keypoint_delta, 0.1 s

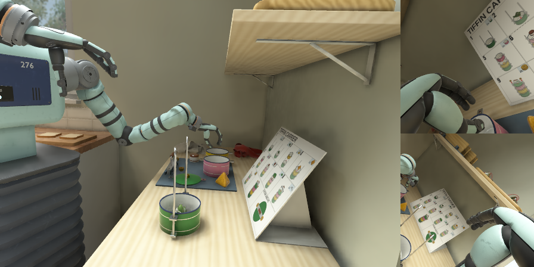R -221 -8 451, 38 91 19, 81 -42 40, 81, tips 13 -10 103, 20 89 104, 5 90 105. L 74 224 938, 32 94 12, -85 35 -39, 24, tips 13 -21 105, 20 -57 105, 5 -58 105. Base. Camera 1259, 1 19 98, 100 -4 0

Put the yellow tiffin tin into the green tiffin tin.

R500500500t500500500i500500500m500500500 L502512547500498505488503510t500500500i500500500m500500500 B500500500
